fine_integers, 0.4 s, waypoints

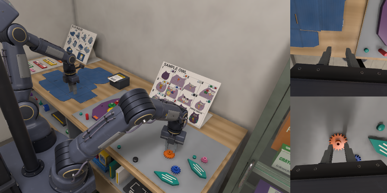R 479 -372 55, 0 0 -100, 35 -94 0, 30. L 375 331 112, 0 0 -100, 0 -100 0, 38. Base. Camera -141 -694 799, 65 53 -55, 67 -74 7
47875,-37223,5525,-30896,-5537,-16,2960,37500,33135,11212,-31404,33,37,3839,0,0,0

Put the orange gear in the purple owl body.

47987,-37107,3126,-30895,-5537,-14,2959,37492,33119,11223,-31415,33,37,3839,5,-9,-1
